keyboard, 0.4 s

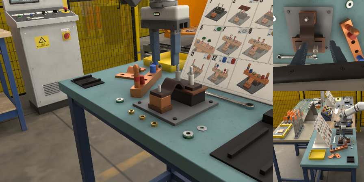R 60 153 598, 1 100 0, -68 0 73, 50. Base. Camera 1120, -2 36 93, 100 6 0

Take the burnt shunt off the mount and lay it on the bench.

> d14 f23 s17 e4
